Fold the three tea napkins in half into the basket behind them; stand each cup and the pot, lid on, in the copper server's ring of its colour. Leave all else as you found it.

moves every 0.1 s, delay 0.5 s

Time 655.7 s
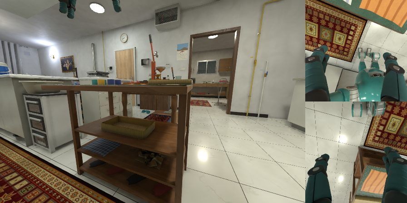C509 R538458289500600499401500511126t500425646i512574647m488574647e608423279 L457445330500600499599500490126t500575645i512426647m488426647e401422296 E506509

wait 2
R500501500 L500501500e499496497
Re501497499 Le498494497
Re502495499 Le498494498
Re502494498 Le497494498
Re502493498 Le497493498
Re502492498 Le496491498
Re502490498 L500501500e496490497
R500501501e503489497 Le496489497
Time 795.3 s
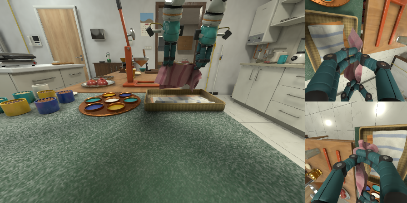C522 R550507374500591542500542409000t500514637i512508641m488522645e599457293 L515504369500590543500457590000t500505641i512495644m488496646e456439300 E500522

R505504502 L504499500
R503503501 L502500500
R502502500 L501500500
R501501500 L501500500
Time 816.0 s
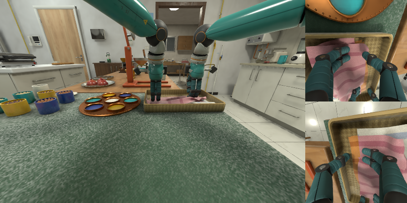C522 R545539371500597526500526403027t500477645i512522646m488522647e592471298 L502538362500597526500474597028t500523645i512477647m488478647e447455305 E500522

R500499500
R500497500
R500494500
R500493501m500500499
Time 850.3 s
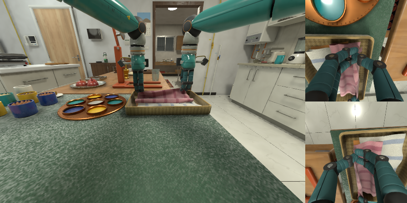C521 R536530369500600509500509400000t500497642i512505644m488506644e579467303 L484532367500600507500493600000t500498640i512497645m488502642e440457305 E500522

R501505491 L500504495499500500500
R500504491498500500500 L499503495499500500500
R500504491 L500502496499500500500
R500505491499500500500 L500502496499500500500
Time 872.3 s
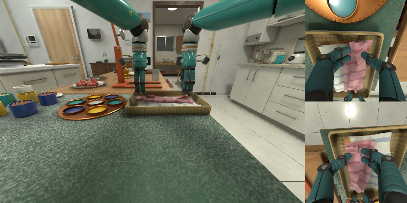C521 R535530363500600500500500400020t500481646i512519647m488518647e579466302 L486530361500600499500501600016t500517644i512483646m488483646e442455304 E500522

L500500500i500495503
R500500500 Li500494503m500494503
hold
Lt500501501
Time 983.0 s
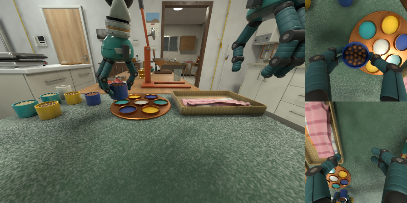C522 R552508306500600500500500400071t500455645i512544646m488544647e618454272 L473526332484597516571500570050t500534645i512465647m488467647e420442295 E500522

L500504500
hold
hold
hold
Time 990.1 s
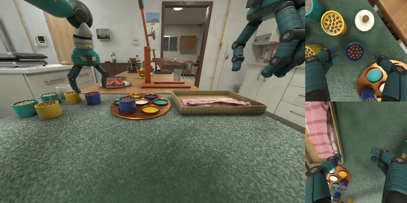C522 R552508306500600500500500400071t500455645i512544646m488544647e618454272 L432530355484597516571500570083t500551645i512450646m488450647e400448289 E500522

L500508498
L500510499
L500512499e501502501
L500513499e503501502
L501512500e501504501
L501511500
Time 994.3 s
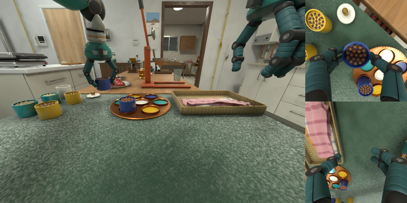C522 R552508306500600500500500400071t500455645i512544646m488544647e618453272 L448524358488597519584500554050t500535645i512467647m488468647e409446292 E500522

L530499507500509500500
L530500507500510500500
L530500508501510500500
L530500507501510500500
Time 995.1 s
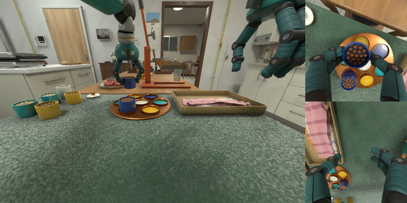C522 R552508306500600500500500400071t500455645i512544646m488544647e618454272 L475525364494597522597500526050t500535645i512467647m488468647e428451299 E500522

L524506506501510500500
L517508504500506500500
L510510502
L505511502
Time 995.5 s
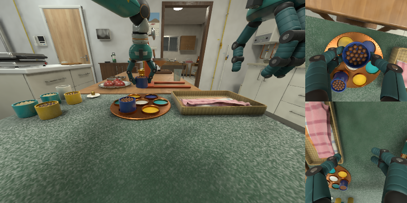C522 R552508306500600500500500400071t500455645i512544646m488544647e618454272 L488525367498598522599500510050t500535645i512467647m488468647e438455301 E500522

L503510501
L501508500
L501505500
hold
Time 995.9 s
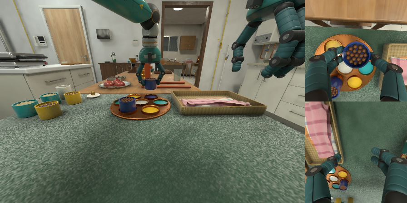C522 R552508306500600500500500400071t500455645i512544646m488544647e618454272 L495529369500598522600500500050t500535645i512467647m488468647e446460301 E500522

hold
hold
hold
L499500499
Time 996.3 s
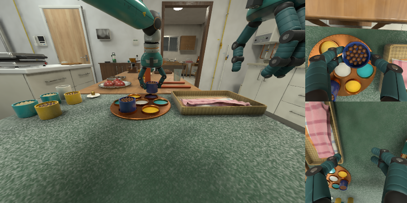C522 R552508306500600500500500400071t500455645i512544646m488544647e618454272 L496533369500597522600500500050t500535645i512467647m488468647e448462301 E500522

L499501498
L498501497
L498502496
L498503496
L499504498
L499505499
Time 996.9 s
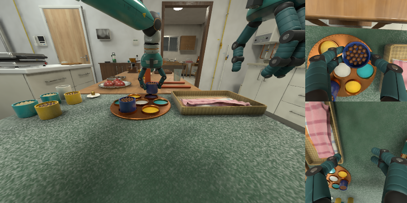C522 R552508306500600500500500400071t500455645i512544646m488544647e618454272 L496533369500597522600500500050t500535645i512467647m488468647e447462301 E500522

L500506499
L500506500
L500505500
L500505500
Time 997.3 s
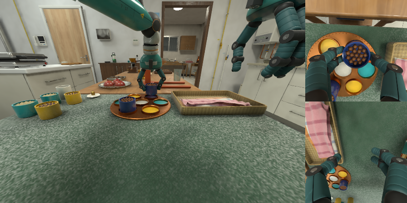C522 R552508306500600500500500400071t500455645i512544646m488544647e618454272 L495534368500597522600500500050t500535645i512467647m488468647e445462301 E500522

L500505500
L500504500
L500503500
hold
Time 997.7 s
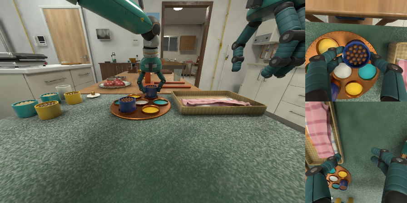C522 R552508306500600500500500400071t500455645i512544646m488544647e618454272 L495537368500597523600500500050t500535645i512467647m488468647e445463302 E500522

hold
Lt500492499i500508499m500505499
Lt500497500i500503500m500502500
Lt500501500i500499500m500499500
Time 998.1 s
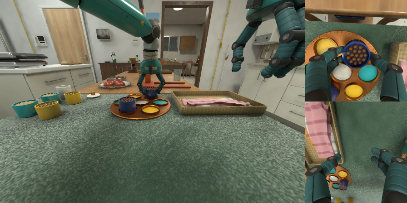C522 R552508306500600500500500400071t500455645i512544646m488544647e618454272 L495539368500597522600500500050t500535645i512467647m488468647e446464302 E500522

Lt500502500i500498500m500498500
Lt500503500i500497500m500497500
Lt500504500i500496500m500496500
Lt500511500i500489500m500487500
Lt500513500i500487500m500485500
Lt500510500
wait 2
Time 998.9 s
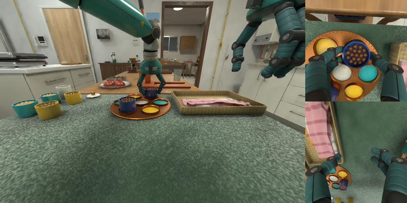C522 R552508306500600500500500400071t500455645i512544646m488544647e618454272 L495539368500597522600500500056t500538646i512464647m488466647e446464302 E500522

hold
hold
hold
hold
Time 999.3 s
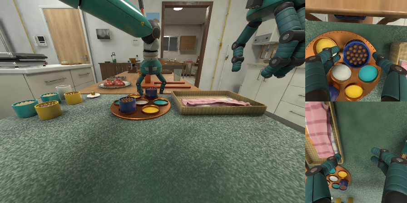C522 R552508306500600500500500400071t500455645i512544646m488544647e618454272 L495539368500597522600500500081t500550646i512452647m488452647e446464302 E500522

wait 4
L500499500
L500496500
L500492500
L500488500
L500485499e499488499
L498482499
L493481497500497500500
L486483493500494500500
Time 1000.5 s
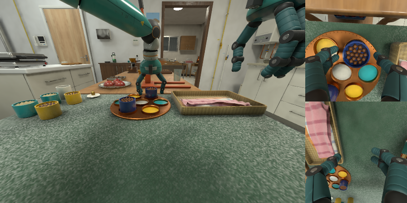C522 R552508306500600500500500400071t500455645i512544646m488544647e618454272 L495538368500597523600500500083t500551646i512451647m488450647e445463302 E500522

L477489489500490500500
L471494486499486500500
L467497484499486500500
L466499483499487500500
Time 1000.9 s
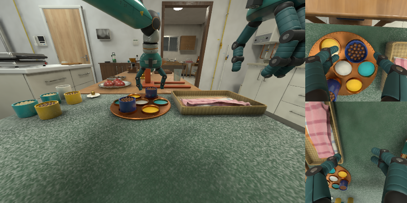C522 R552508306500600500500500400071t500455645i512544646m488544647e618454272 L495530367500597523600500501083t500551646i512451647m488450647e443458301 E500522

L465500483500489500500
L464500483500490500500
L463500483499490500500e469489489
L463500483499491500500e471490487
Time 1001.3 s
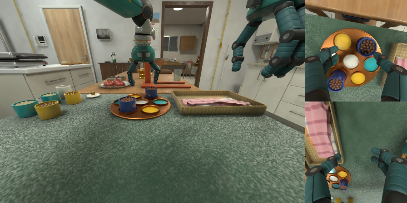C522 R552508306500600500500500400071t500455645i512544646m488544647e618454272 L484526362496597522598500518083t500551646i512451647m488450647e431451300 E500522

L464500482499491500500e470492486
L464500482499491500500e471493485
L463500482500492500500
L463500482500492500500
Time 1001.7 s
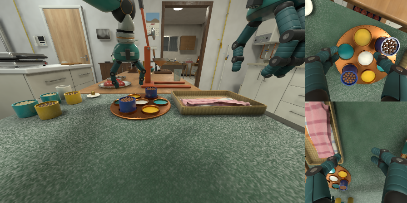C522 R552508306500600500500500400071t500455645i512544646m488544647e618453272 L468526354492597522594500534083t500551646i512451647m488450647e416446295 E500522

L463501482499492500500
L463500483499492500500
L463500483499492500500
L464500483500492501500
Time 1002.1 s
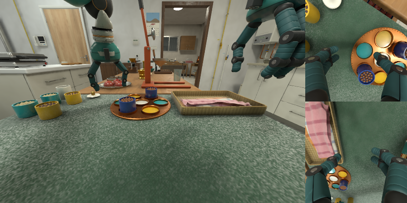C522 R552508306500600500500500400071t500455645i512544646m488544647e618454272 L452526346490597520589500546083t500551646i512451647m488450647e403443288 E500522

L466500484500493501500
L469500485500493500500e481498479
L473501487499493500500
L476501489499493500500
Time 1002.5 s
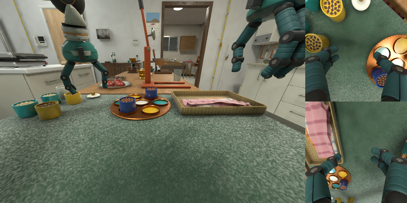C522 R552508306500600500500500400071t500455645i512544646m488544647e618454272 L435526339488597519582499557083t500551646i512451647m488450647e390443279 E500522

L480504491500494500500
L483507492500495500500
L487508494500496500500
L490507495500497500500
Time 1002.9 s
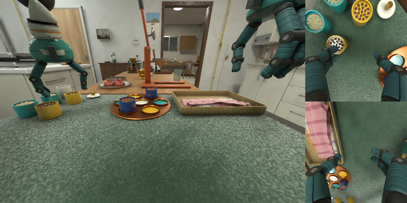C522 R552508306500600500500500400071t500455645i512544646m488544647e618454272 L421526331485597517575500566083t500551646i512451647m488450647e381443270 E500522

L493505497500497500500
L496502499
L498501500
hold
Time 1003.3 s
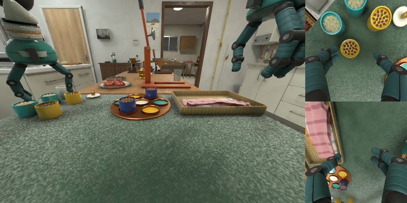C522 R552508306500600500500500400071t500455645i512544646m488544647e618454272 L412528327484597516569500572083t500551646i512451647m488450647e377444265 E500522

L500500500
hold
hold
L500501500
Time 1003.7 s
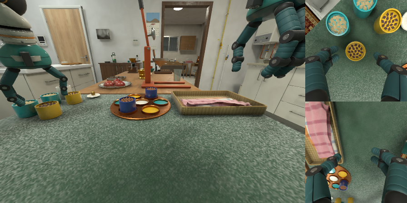C522 R552508306500600500500500400071t500455645i512544646m488544647e618454272 L410530326484597515567500574083t500551646i512451647m488450647e376445264 E500522

L501503500
L501506499
L501508499
L500510499
L500512500
L500513500
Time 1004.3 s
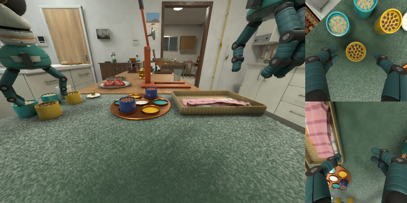C522 R552508306500600500500500400071t500455645i512544646m488544647e618454272 L410531326484597515567500574083t500551646i512451647m488450647e376445264 E500522

L500512500
L500511500
L500509500e503500504
L500506500
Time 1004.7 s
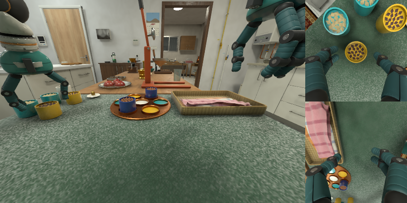C522 R552508306500600500500500400071t500455645i512544646m488544647e618454272 L410535326483597515567500574083t500551646i512451647m488450647e376446265 E500522

L501503500
L500502500
L500501500
hold
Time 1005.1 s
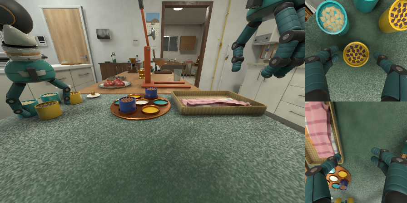C522 R552508306500600500500500400071t500455645i512544646m488544647e618454272 L410540326483597515567500574083t500551646i512451647m488450647e377448267 E500522

hold
Lt500490500i500508500m500508500
Lt500487500i500512500m500511500
Li500512500m500511500
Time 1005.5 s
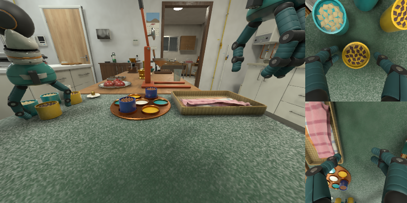C522 R552508306500600500500500400071t500455645i512544646m488544647e618454272 L410541326483597515567500574083t500551646i512451647m488450647e377448268 E500522

Li500511500m500512500
Lt500497500i500505500m500505500
Lt500496500i500505500m500505500
Lt500495500i500501500m500503500
Lt500498499i500503499m500503499
Lt500490498i500509498m500508498
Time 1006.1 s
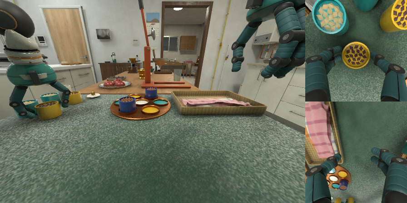C522 R552508306500600500500500400071t500455645i512544646m488544647e618454272 L410541326483597515567500574061t500539646i512462647m488461647e377448268 E500522

Lt500482496i500515497m500514497
Lt500479495i500516497m500515497
Lt500479495i500517497m500516497
L500499500t500482495i500515497m500514497
L500497500t500484496i500513498m500512498
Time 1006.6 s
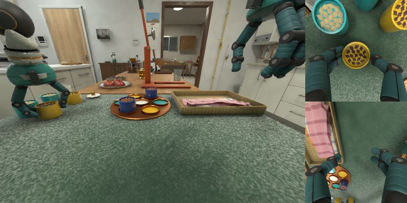C522 R552508306500600500500500400071t500455645i512544646m488544647e618454272 L410541326483597515567500574052t500536645i512466646m488467646e377448268 E500522

L500494500t500486497i500511498m500510498
L500490500t500488497m500509498
L500486500t500489498i500510499m500509499
L500483500m500508499
L502480500
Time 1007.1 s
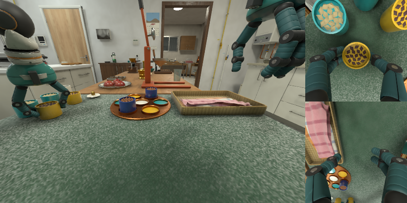C522 R552508306500600500500500400071t500455645i512544646m488544647e618454272 L410541326483597515567500574049t500534645i512467646m488468646e377448268 E500522

L506476501i500510498
L514476501
L523479502t500490498
L529485502499499501500i500509498
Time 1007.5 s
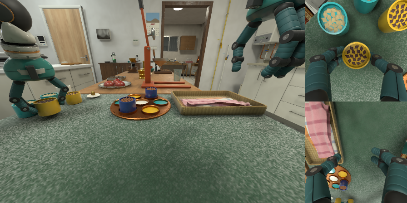C522 R552508306500600500500500400071t500455645i512544646m488544647e618454272 L410536326484597515567500574050t500535645i512467647m488468647e376446265 E500522

L533492502e519491519
L534497502e521492520
L534499502e520495519
L534500502e521497519
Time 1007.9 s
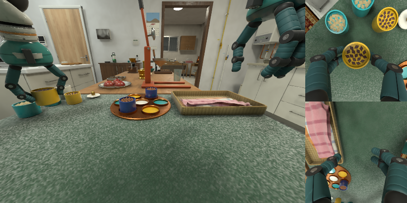C522 R552508306500600500500500400071t500455645i512544646m488544647e618454272 L414526326484597515567499574050t500535645i512467647m488468647e378443266 E500522

L534501503500499499500e523497519
L535500503
L535499503
L535500502
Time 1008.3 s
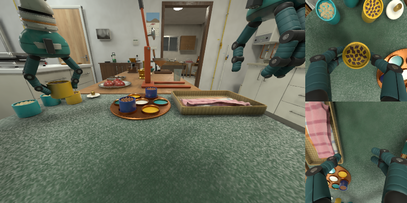C522 R552508306500600500500500400071t500455645i512544646m488544647e618454272 L429523327483597515566501575050t500535645i512467647m488468647e387440275 E500522

L535500502
L536500502
L536500503
L536499502500499500500e532498513
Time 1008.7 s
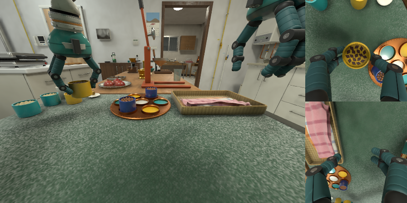C522 R552508306500600500500500400071t500455645i512544646m488544647e618453272 L444523329483597515566500575050t500535645i512467647m488468647e397439283 E500522

L535500502
L535500503
L534500502
L534499502
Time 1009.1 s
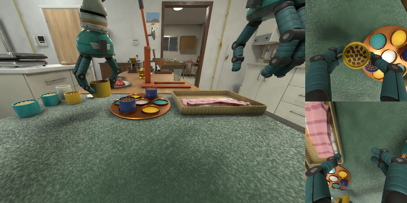C522 R552508306500600500500500400071t500455645i512544646m488544647e618454272 L460523330483597515566500575050t500535645i512467647m488468647e410439290 E500522

L534500503
L533503503
L529507502501499500500
L522511501
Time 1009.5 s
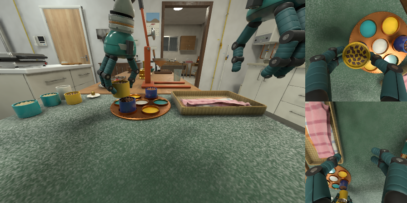C522 R552508306500600500500500400071t500455645i512544646m488544647e618454272 L476523331483597514565500576050t500535645i512467647m488468647e423440295 E500522

L514513501
L508513501
L504512500e507506502
L502510500e506503501
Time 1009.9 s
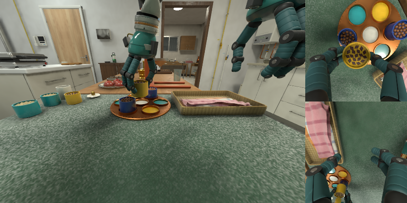C522 R552508306500600500500500400071t500455645i512544646m488544647e618454272 L490524332483597514565500576050t500535645i512467647m488468647e437443298 E500522

L501507500
L500503500
hold
L500500500
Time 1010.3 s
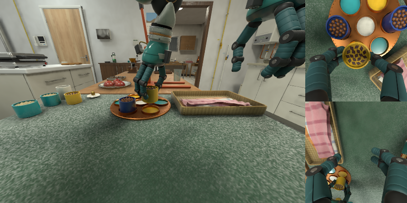C522 R552508306500600500500500400071t500455645i512544646m488544647e618454272 L496530333483597515564500577050t500535645i512467647m488468647e441447299 E500522

hold
hold
L500500500
hold
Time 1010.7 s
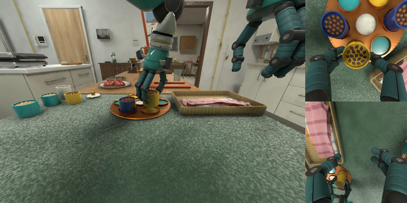C522 R552508306500600500500500400071t500455645i512544646m488544647e618454272 L496533332483597515564500577050t500535645i512467647m488468647e442447299 E500522

L500502500
L500503500
L500504500
L500504501
L500505500
L500505500
L500506500
L500506500
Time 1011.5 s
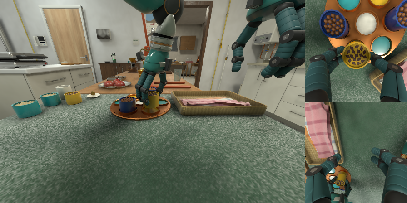C522 R552508306500600500500500400071t500455645i512544646m488544647e618454272 L496534333483597515564500577050t500535645i512467647m488468647e442448299 E500522

L500506499499500500500
L500505499
L500504500
L500502500
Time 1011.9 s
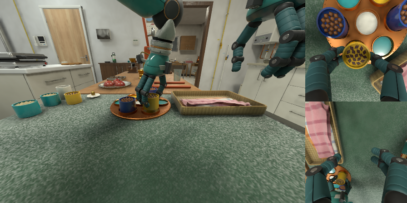C522 R552508306500600500500500400071t500455645i512544646m488544647e618454272 L496536333483597515564500577050t500535645i512467647m488468647e443450300 E500522

L500501500
L500501500
hold
hold
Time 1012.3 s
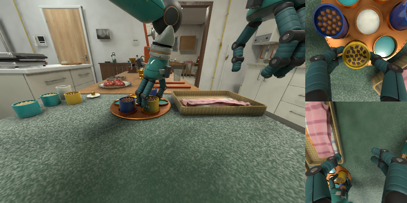C522 R552508306500600500500500400071t500455645i512544646m488544647e618454272 L496539333483597514564500577050t500535645i512467647m488468647e443451300 E500522

L500502500t500495499i500505499m500504499
Lt500499500i500500501m500501500
L500501500t500501500i500498500m500498500
Lt500503500i500497500m500497500
Lt500504500i500496500m500496500
Lt500508500i500492500m500491500
Lt500514500i500486500m500484500
Lt500511500m500487500
hold
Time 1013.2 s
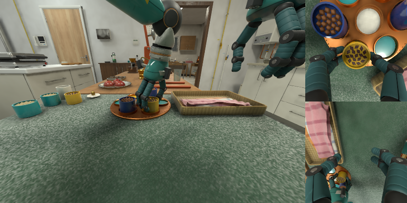C522 R552508306500600500500500400071t500455645i512544646m488544647e618454272 L496539333483597514564500577054t500537645i512465647m488466647e443452300 E500522

hold
hold
hold
hold
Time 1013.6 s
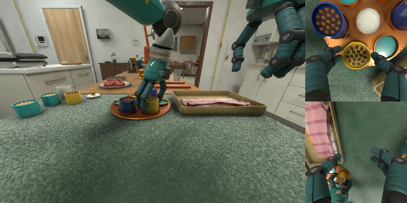C522 R552508306500600500500500400071t500455645i512544646m488544647e618454272 L496539333483597514564500577079t500549646i512453647m488453647e443452300 E500522

hold
L500499500
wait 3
L500499500
L500497500
L500494500
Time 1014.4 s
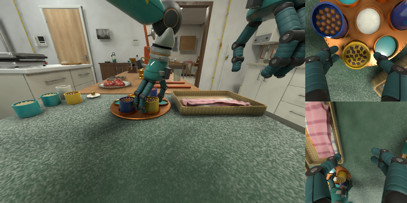C522 R552508306500600500500500400071t500455645i512544646m488544647e618454272 L496539333483597514564500577083t500551645i512450647m488451647e443451300 E500522

L500491500
L500488500
L500484500
L496482501
L490481503500499500500
L482483505500498500500
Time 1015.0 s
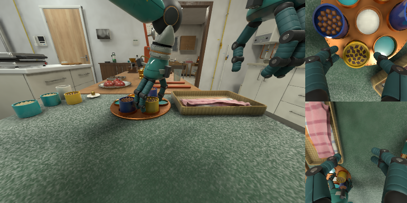C522 R552508306500600500500500400071t500455645i512544646m488544647e618454272 L496537333483597514564500577083t500551645i512450647m488451647e442450300 E500522

L473487508500497500500
L467492509500496500500
L465497510500497500500
L464500510500497500500e476496495
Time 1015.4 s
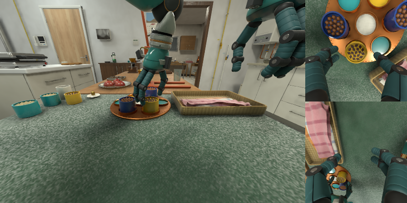C522 R552508306500600500500500400071t500455645i512544646m488544647e618454272 L495530333483597514564500577083t500551645i512450647m488451647e440446299 E500522

L463500510500497500500
L463499510500497501500
L462500511
L461501511500498500500
